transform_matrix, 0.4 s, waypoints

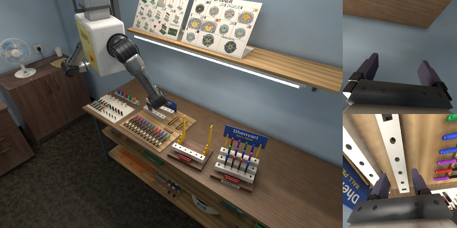R 300 17 83, 0 0 -100, -96 -28 0, 54. L 271 409 305, 69 19 -70, -27 96 0, 94. Base. Camera -344 -1259 1171, 42 65 -63, 84 -55 -1
right matrix: 0.277 -0.961 -0.003 0.300 -0.961 -0.277 -0.001 0.017 0.000 0.003 -1.000 0.083; gripper: 0.054
left matrix: -0.672 -0.266 0.692 0.271 -0.184 0.964 0.191 0.409 -0.718 0.001 -0.697 0.305; gripper: 0.094
base: 0.000 0.000 0.000

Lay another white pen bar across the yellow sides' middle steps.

right matrix: 0.277 -0.961 -0.003 0.299 -0.961 -0.277 -0.001 0.017 0.000 0.003 -1.000 0.044
